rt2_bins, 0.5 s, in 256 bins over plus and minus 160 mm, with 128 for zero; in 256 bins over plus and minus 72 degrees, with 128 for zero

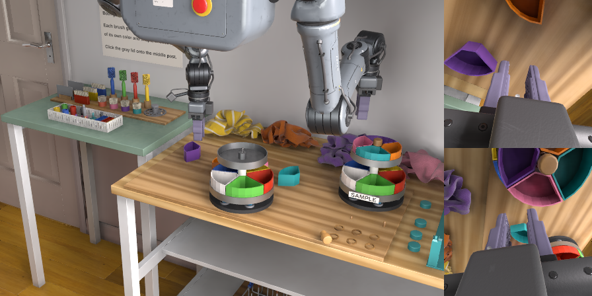R 470 -276 259, 0 0 -100, -92 -40 0, 24. L 350 214 133, 0 0 -100, -95 -32 0, 24. Base. Camera -1079 -630 830, 81 43 -41, 47 -88 1

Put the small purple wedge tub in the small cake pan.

0 128 128 128 128 128 128 189 144 149 117 128 128 164 191 128 128 128
